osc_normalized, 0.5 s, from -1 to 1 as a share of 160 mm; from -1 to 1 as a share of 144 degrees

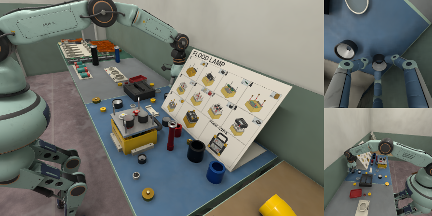R 670 -144 28, 8 -8 -99, 100 0 9, 34, tips 0 -24 146, 23 13 147, -22 12 147. Base. Camera 124 -820 459, 46 71 -53, 85 -52 5

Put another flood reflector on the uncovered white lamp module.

[0.000, 0.000, 0.012, 0.000, 0.000, 0.000, 0.78, 0.000, 0.041, -0.028, -0.092, -0.053, -0.035, 0.092, -0.053, -0.036, 0.000, 0.000, 0.000]
